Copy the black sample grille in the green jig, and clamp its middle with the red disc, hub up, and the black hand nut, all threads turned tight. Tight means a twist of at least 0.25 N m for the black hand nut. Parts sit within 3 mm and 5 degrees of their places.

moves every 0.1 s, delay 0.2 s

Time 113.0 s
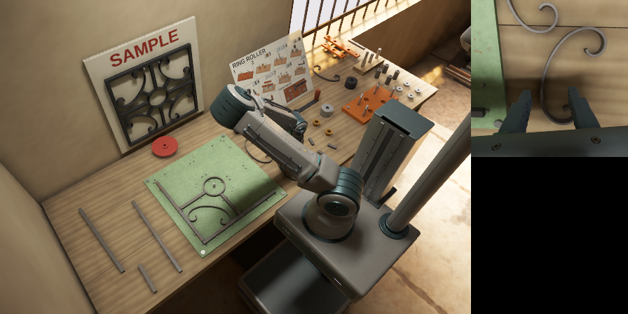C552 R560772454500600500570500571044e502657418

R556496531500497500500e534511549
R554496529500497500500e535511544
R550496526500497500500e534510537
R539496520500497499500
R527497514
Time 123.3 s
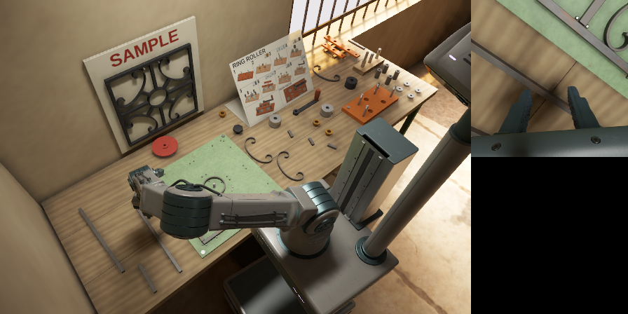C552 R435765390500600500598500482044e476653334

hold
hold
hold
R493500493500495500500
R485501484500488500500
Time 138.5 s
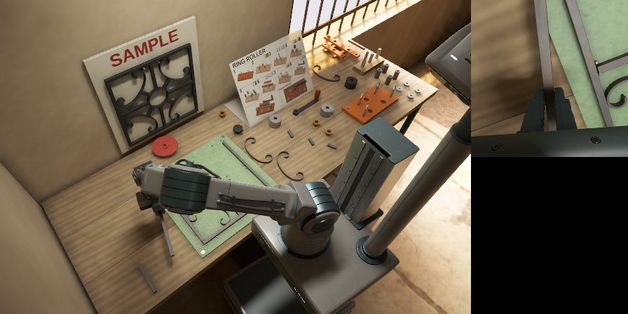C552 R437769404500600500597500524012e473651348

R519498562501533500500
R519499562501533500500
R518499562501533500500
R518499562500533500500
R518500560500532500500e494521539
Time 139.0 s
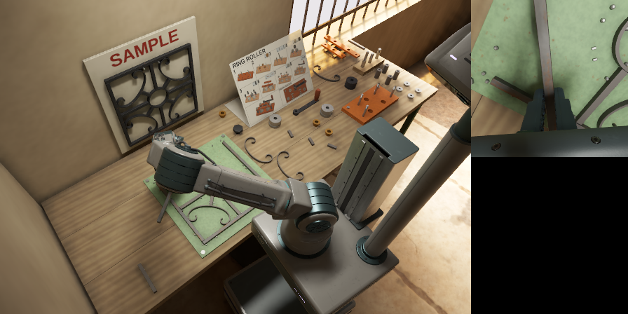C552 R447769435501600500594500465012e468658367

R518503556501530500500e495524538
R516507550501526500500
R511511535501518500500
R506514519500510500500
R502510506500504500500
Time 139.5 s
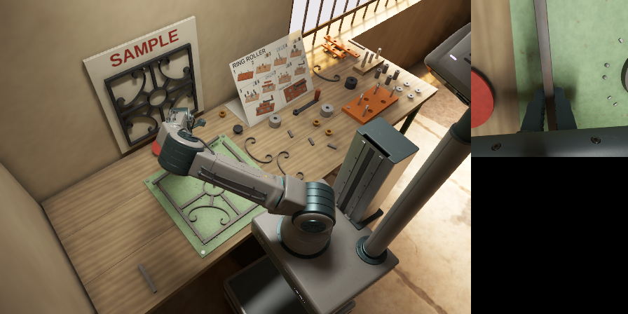C552 R456772462501600500565500424012e467669386

hold
hold
hold
hold
R500499500500501500500
R500500500
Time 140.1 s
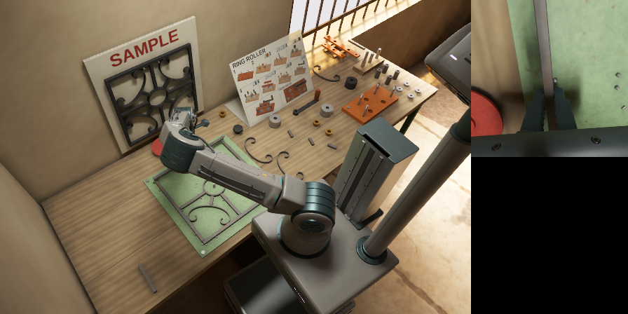C552 R457775464501600500563500422012e467672388

R501503501
R501506501
R501507500
R500506500
R500504500
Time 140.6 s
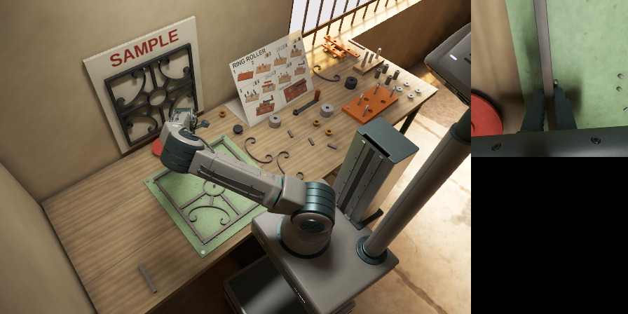C552 R457777464501600500562500421012e466673388

R500503500
R500502499
R500502500
R500501500
R500500500
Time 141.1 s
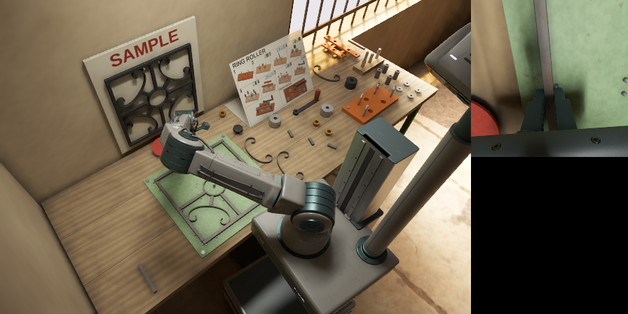C552 R457780464501600500562500421012e466675389

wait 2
R500502500500500500510
R500502500500500500507
hold
R500501499
R500496500
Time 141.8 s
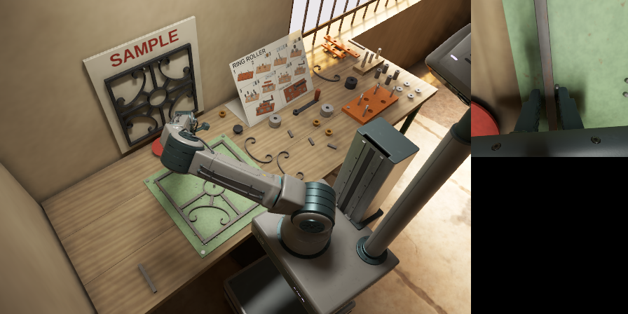C552 R457780464501600500562500422019e466675389

R500487500
R507478501500496500500
R519474502500490500500e506479498
R535476505500482500525e510475503
R548482507500474500500
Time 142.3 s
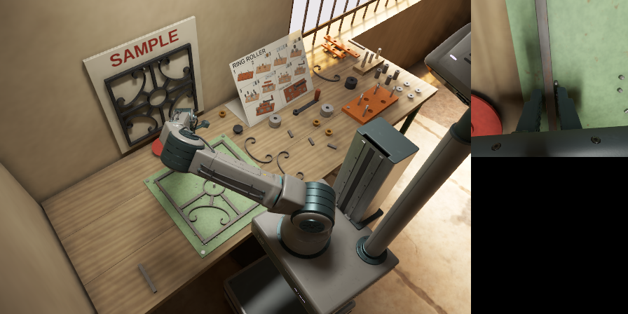C552 R459774464501600500565500424019e468669388

R557488509500468500500
R561492509500466500500
R562494509500465500500
R563495508499465500500e527477528
R562494509500465500500e528480528
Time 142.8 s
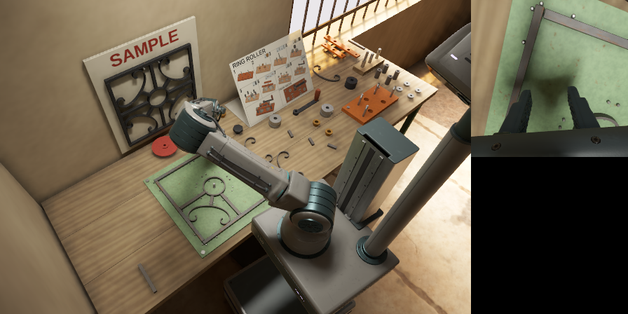C552 R485767468500600501594500465044e479654398

R560494509500466499500
R550495507500472499500
R537497505500480499500
R521498503500488500500
R509499501500494500500
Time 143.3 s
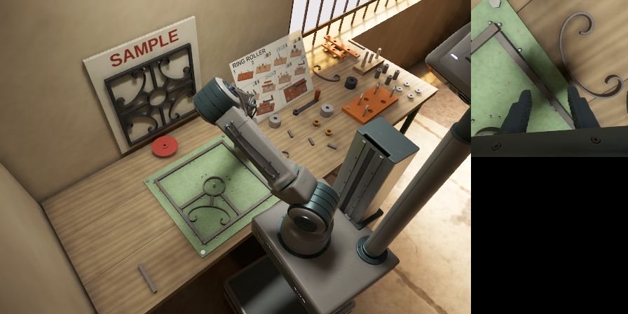C552 R514764471500600500598500520044e493645410

hold
hold
hold
hold
R499504505500501500471
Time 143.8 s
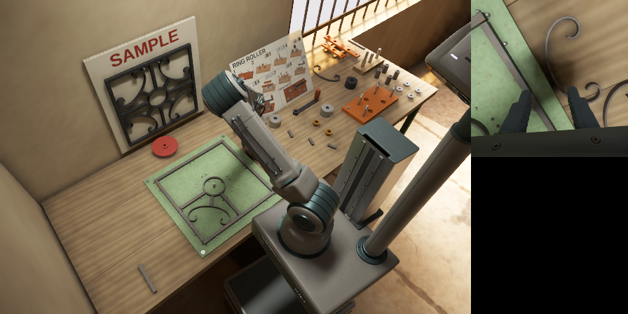C552 R518764472501600500596499528044e494644412

R497510511500503500500
R494517518500504500500
R493521522500505500500
R493523521500505500500
R495523517500504500500
R497521510
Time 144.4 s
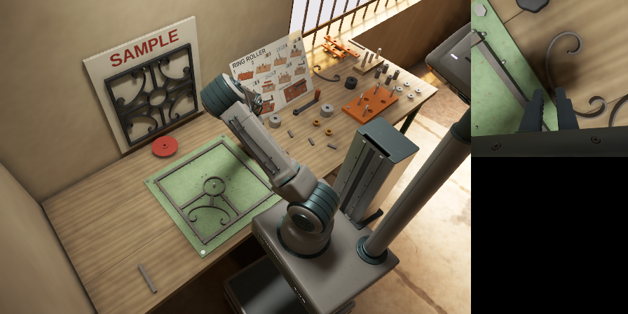C552 R516771479501600500598499522015e492654419

R499518504
R499515500
R500512500
R500508500
R500504500
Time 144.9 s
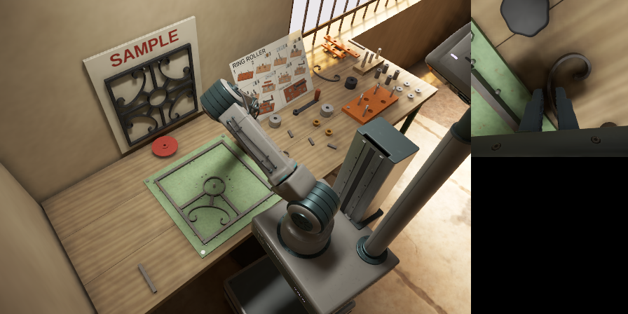C552 R515781483501600500598499520015e492661423

hold
hold
R500500500500501500485
hold
R500500500500500500500
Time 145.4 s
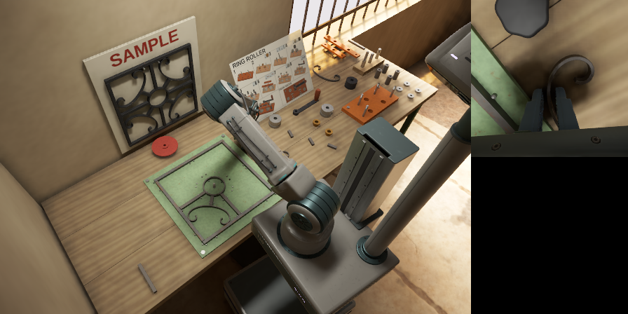C552 R515783483501600500598499519009e492662424

hold
R500499500
R500492500e498497495
R499483499
R493475495500496500500
R486472490500491500500
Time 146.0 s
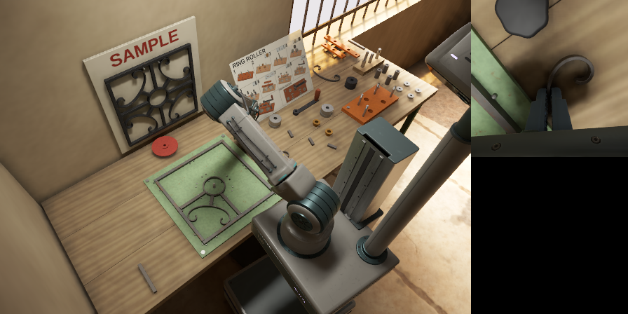C552 R515781483501600500598499519005e491660422

R474476482500484500500
R464484475500479500500
R456492470500474499500
R453497468500472499500e485491470
R453499468500472500500e486494472
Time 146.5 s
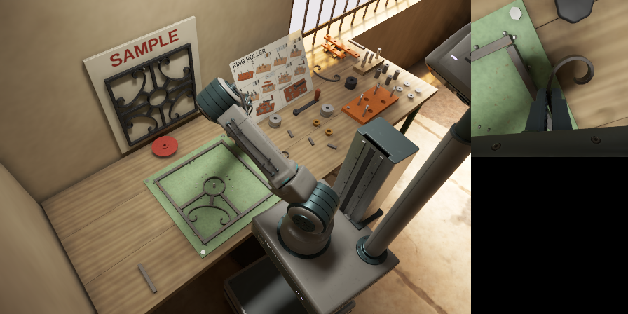C552 R502770475500600501590500543005e488650410

R454502469499473500500
R458505471499475500500
R463509475500478500500
R475512483500485500500
R486513491500492500500
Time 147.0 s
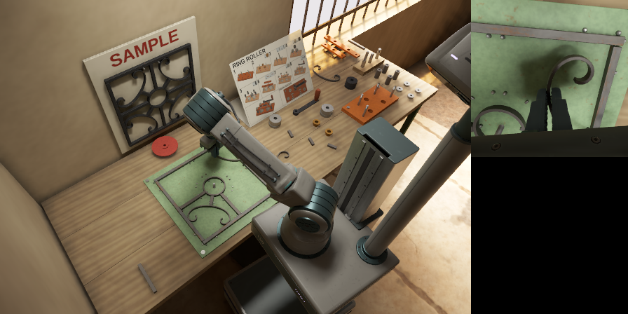C552 R479771460501600500560500580005e482648398

R495509497
hold
hold
hold
R501504500501499500500
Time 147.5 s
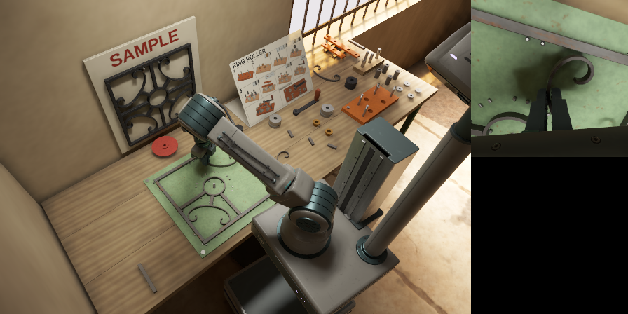C552 R473775456501600500551500586005e481650398

R501508499502499499500
R501509499
R500508500
R501507501
R501505501
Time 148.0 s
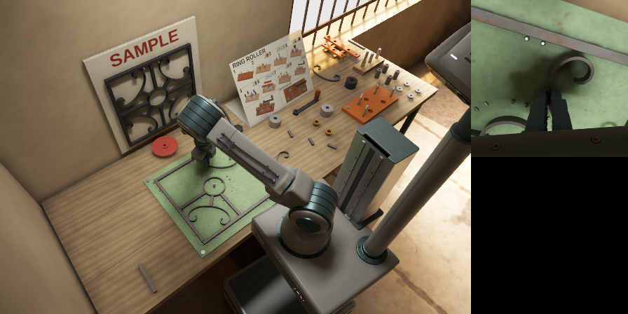C552 R473779456501600502550498586005e480652398

R500503502
R500501503
R500501503
hold
hold
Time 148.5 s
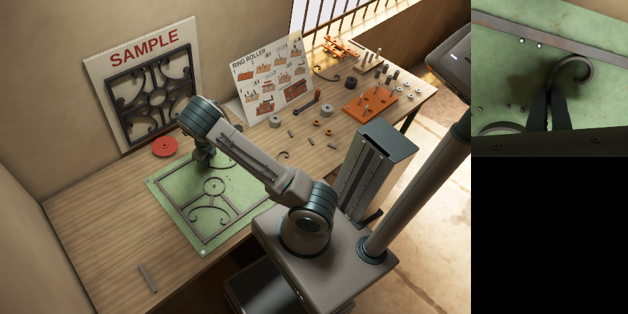C552 R474781457501600502550498586005e479654400

R500501500500500500510
R500501500500500500507
hold
hold
R501498500
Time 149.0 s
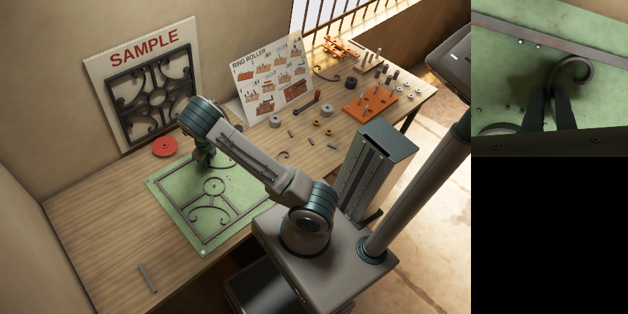C552 R474781457501600502550498586012e479654400

R501490500
R502482501
R511476505500502501500e507486495
R523476512500506500532e511485501
R537482519500509500500e516487512
R548489524500511500500e518492521
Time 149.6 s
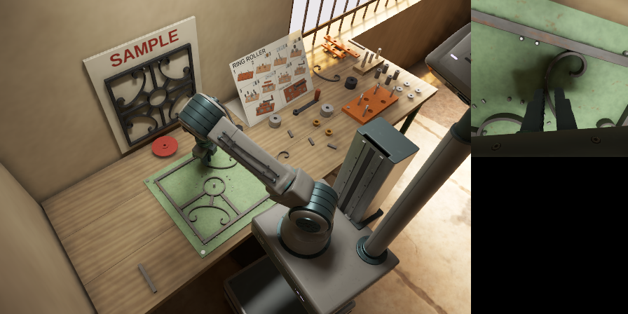C552 R477773459501600502552498585012e482648398

R554496528500512500500
R556499529499513500500
R557500529499513500500
R558500529500513500500
R557500528500513500500e521507530
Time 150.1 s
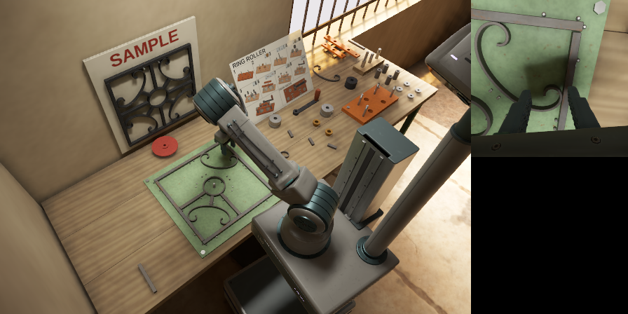C552 R502769471501600501569499573044e493646412

R557500528500513500500e521509530
R557500529500513500500e523511530
R558500529500513500500
R557501528500514500500
R557500528500513500500
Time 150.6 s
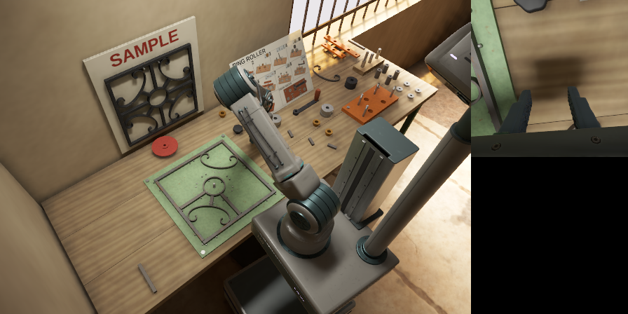C552 R532769486501600500584499555044e506651428

R555500527500513500500
R551500525500512500500
R539500520500509500500e520514518
R526500513501506500500e513511512
R512500507
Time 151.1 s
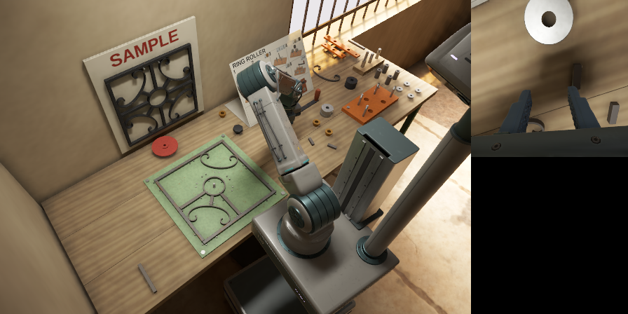C552 R560770499501600499594500535044e520659441

R504500502
hold
hold
hold
hold
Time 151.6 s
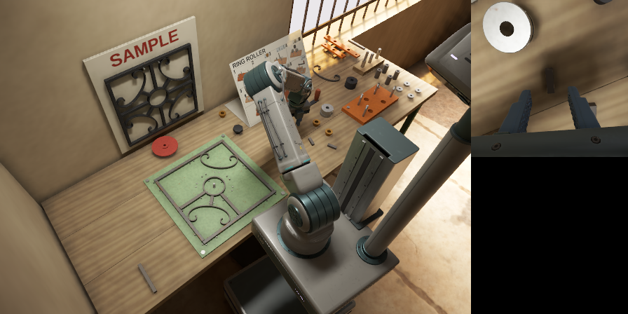C552 R565770501500600500595500531044e522660443

R501509500500499500480
R502518500
R502524500499499500500
R500524499
R500519499
R500513500
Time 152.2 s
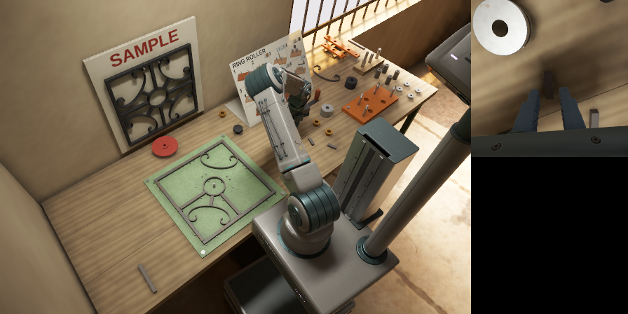C552 R566777501500600499595500532024e523665446

R500507500
R500505500
hold
hold
hold
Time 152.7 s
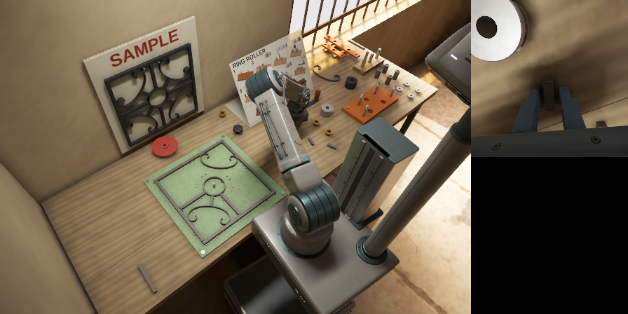C552 R566782501500600499595500532024e524668447

hold
hold
R500500500501500500476
hold
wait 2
R500495500
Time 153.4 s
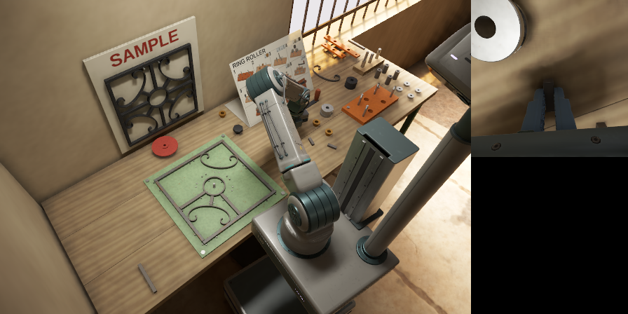C552 R566783501500600500595500532011e524667447

R499486499
R494476496499500500500
R486471490499502499500
R474474482498504499500e475480479
R462482473497506499500e467483475
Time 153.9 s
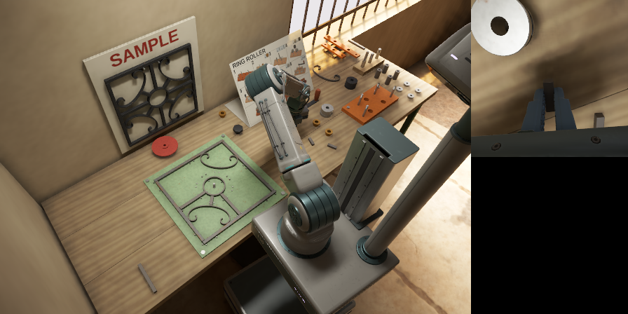C552 R563774499501600500595499531011e521661443

R454491468497508499500e464485472
R449496465497508499500e464488470
R447499464497508500500e465491469
R447500463496508500500
R447500463496509500500
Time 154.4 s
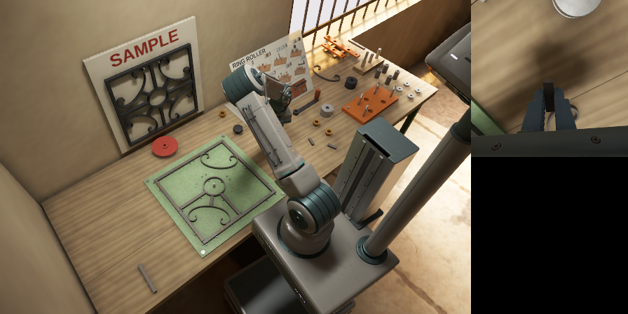C552 R540769484502600495598499519011e503654428

R447500463496509499500
R447500463497508500500
R447500463497508500500e474497464
R447500464496508500500e475499464
R447501464496508500500e478500466
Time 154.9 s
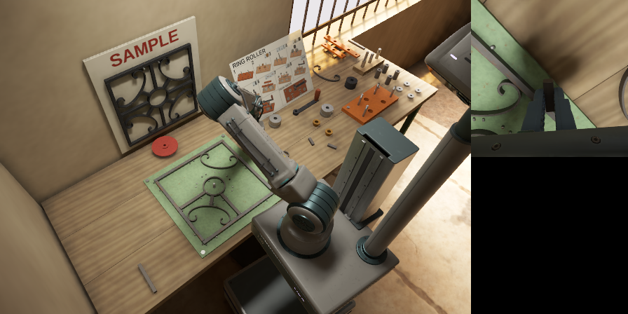C552 R512769465501599490600499504011e488650411

R450503466497508500500e482500469
R454505468497508500500e484503472
R463509474497506500500e487506480
R476512484498503501500e491508490
R489511493499502501500e495507498
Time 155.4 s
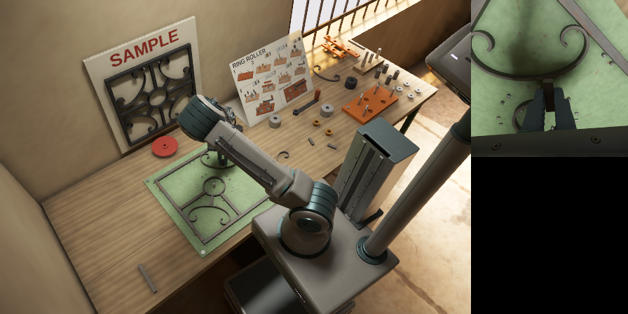C552 R487771449500599484600499490011e479652395

R496506497
hold
hold
hold
R501503501
R500506500501500500500
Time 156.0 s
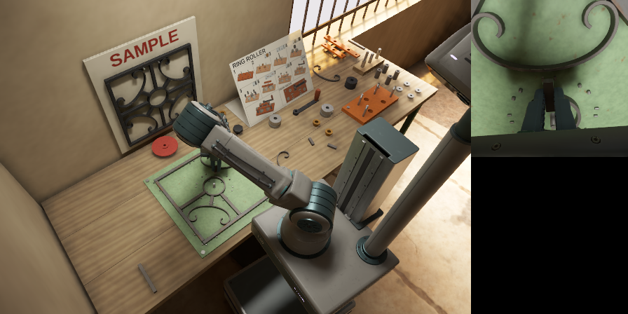C552 R484774447499599483599499488011e477654395

R500508500
R500507500
R500504502
R500502502
R500502501504500500500
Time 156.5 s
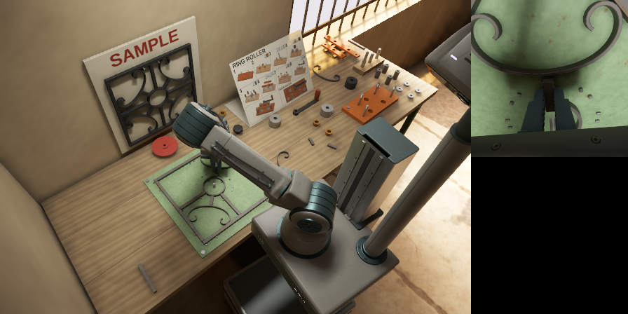C552 R484778447499599484599499488011e477656396

R500503500509500499500
R500503500512500498500
R500504500512500499500
R500504500508500499500
R500503500
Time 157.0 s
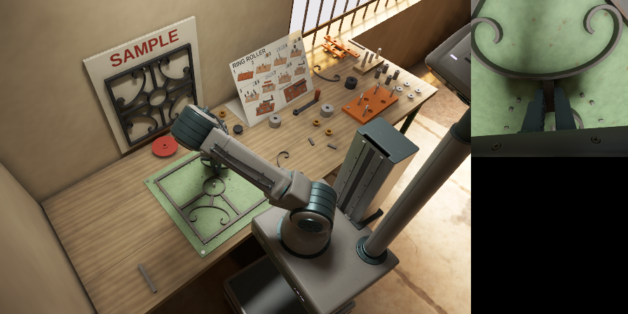C552 R484779448500600496599499488011e475654391

R500502500
R500502500
hold
hold
R500501500500500500510
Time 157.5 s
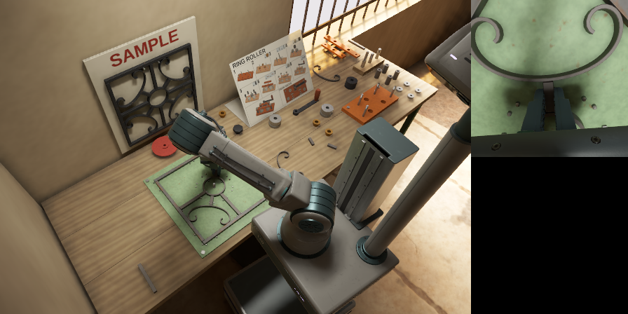C552 R484780448501600501599499488011e475655390

R500501500500500500508
hold
hold
R501495500
R501487500
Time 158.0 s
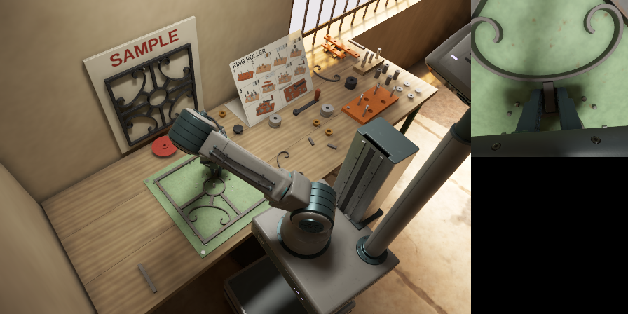C552 R484780448501600501599499488019e475655390

R506479500500498500500
R516475499500496500500
R530476499500493500525
R544481498499491500500
R554487498499489500500e525478518
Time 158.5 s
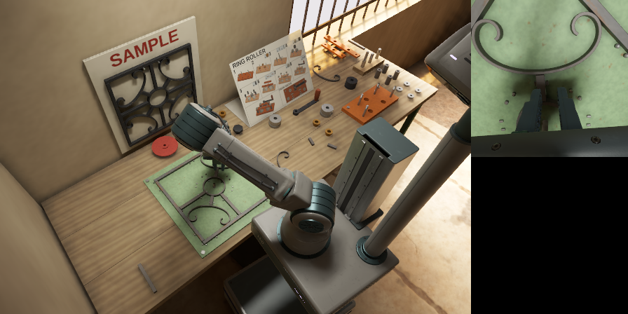C552 R491771447501600501600499494031e480646388

R559492498500487500500e527480523
R560495498500487500500e529482526
R561496497500487500500e532484528
R562495498500486500500e535486528
R562495497500486499500e537487528
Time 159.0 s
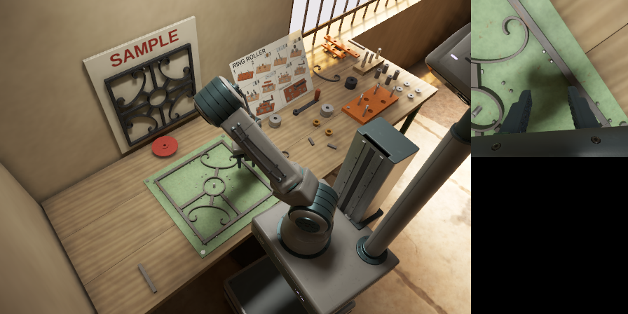C552 R520766446500600500599500516044e495635400

R559495497500487499500e536489526
R556496498500488499500
R547497498500489500500
R535498498500492500500
R521498499500496499500
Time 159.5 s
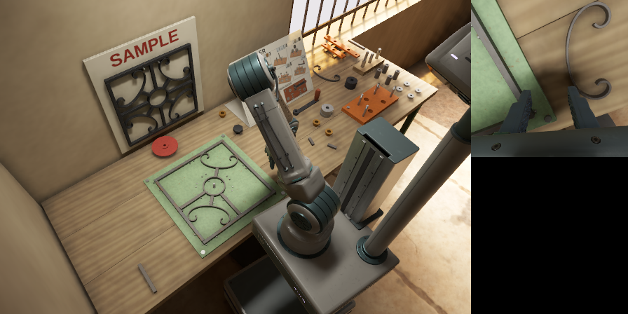C552 R550764444500600500593500537044e514630413

hold
hold
hold
hold
R497508506499500500475
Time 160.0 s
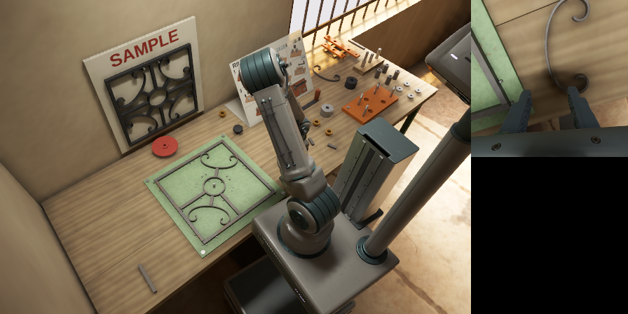C552 R555763443501600500591499541044e517629415

R493516513
R490525520
R489529521
R493529515
R496526507
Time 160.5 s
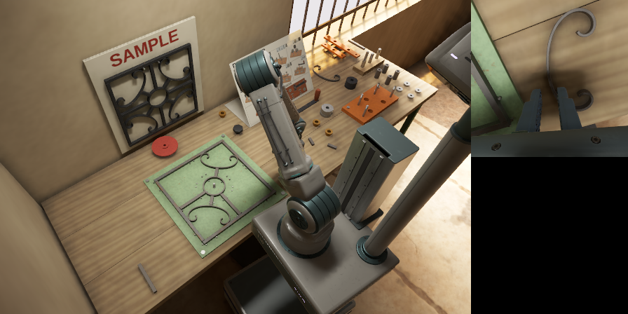C552 R551773450501600499591499541019e514638423

R499519502
R500513500
R500507501
R500504500
R500502500
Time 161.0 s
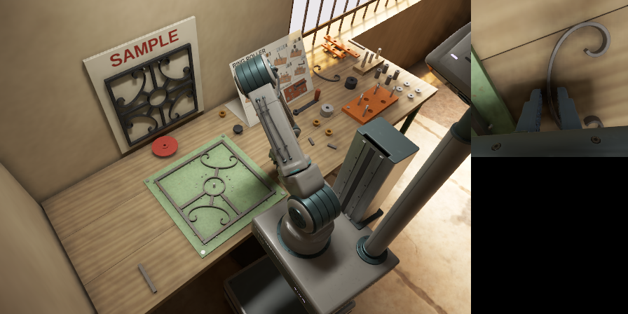C552 R551782452501600499591499541019e515645430

hold
hold
hold
R500499500500500500481
hold
R500500500
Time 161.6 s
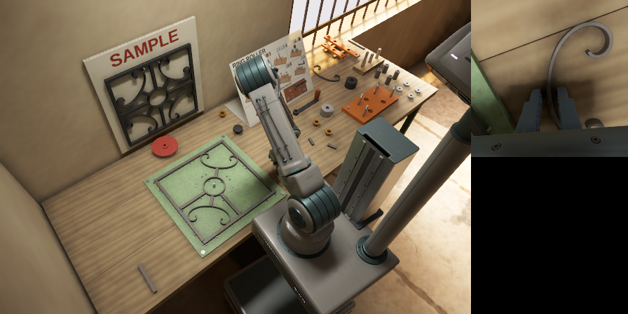C552 R551782452501600499591499541007e515645430

hold
R500494500
R500485500
R495475498500495500500
R486470496500488500500
R475473494500479500500
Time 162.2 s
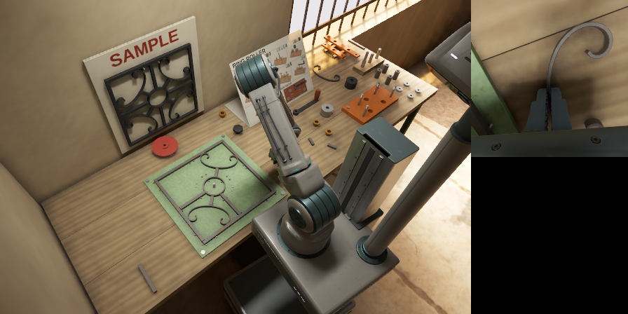C552 R550779452501600499591499541004e514641426

R465483492500471500500e486484470
R458492490500465500500e485489474
R455497489500463500500
R454499489500463500500
R455500490500462500500
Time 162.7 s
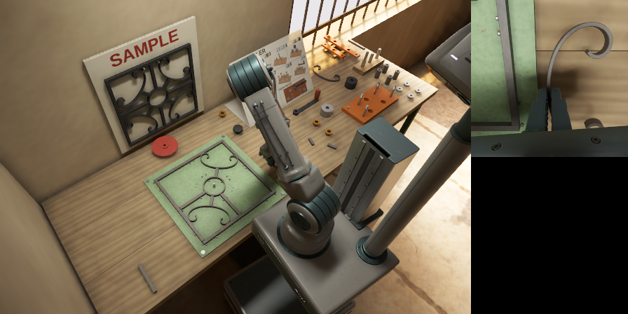C552 R534769449501600500562500578004e508633412

R454500490501462501500
R454500490501462501500
R455500490500462500500
R454500489500462500500e484503483
R454500489500462500500
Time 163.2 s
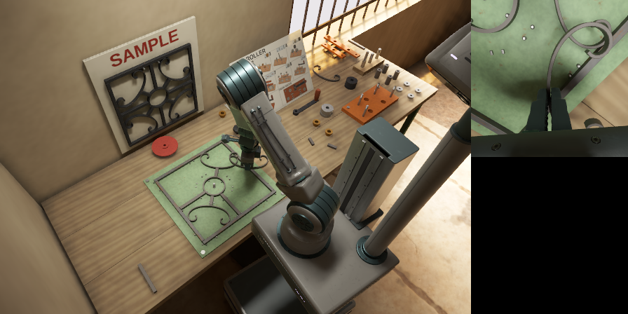C552 R511769444501600500499500600004e502632404

R455500489500462500500
R455500490500463500500
R455500490500463501500
R455499490500462501500
R455500490500462501500e487507490
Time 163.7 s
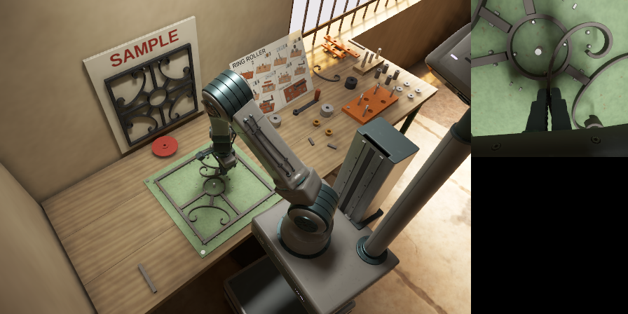C552 R487769439501600500436500576004e495634397

R456502490500464500500e486509491
R460505491500467500500e487511496
R469510493500474501500
R480514496500483501500
R490513498500492501500
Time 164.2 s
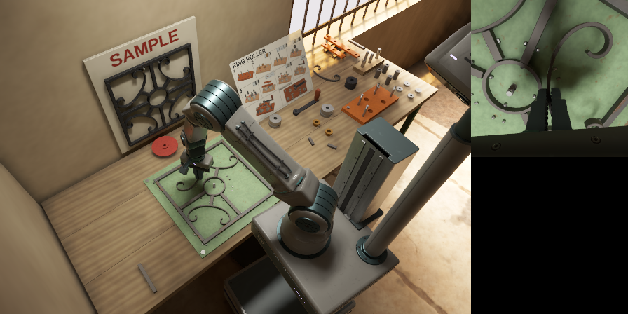C552 R465771434501600500403501522004e488639394

R496506499
R500501500
R501499500501500500500
hold
hold
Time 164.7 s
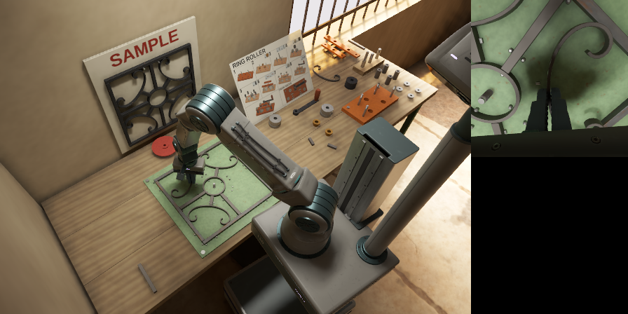C552 R461775434500600500401500512004e487641395

R500504500500500501500
R499508500
R500510500
R500508500
R500507500
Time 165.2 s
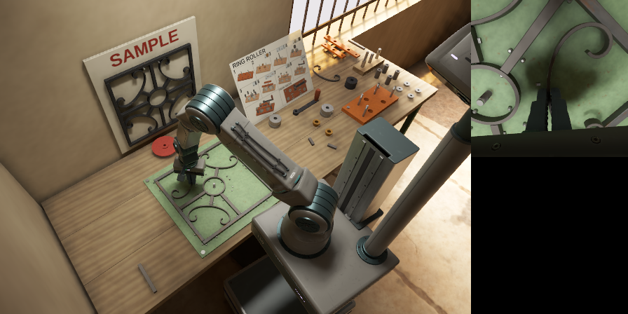C552 R461777434499600501401499511004e486643396

R499505500
R498503500
R497501500
R497501500
R498501500
